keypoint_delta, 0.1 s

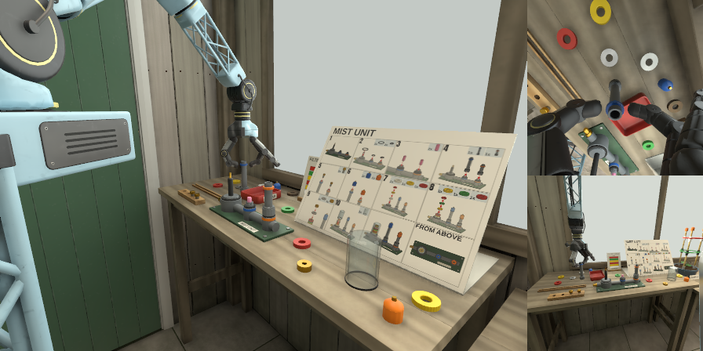R -79 208 1058, 0 100 -1, 100 0 8, 40, tips 0 -33 158, 30 125 157, 0 30 160, -30 125 157. Camera 312, 0 23 97, 100 1 0

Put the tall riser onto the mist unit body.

R500500500505499500496499500t500504500i500500500m500497501r500500500
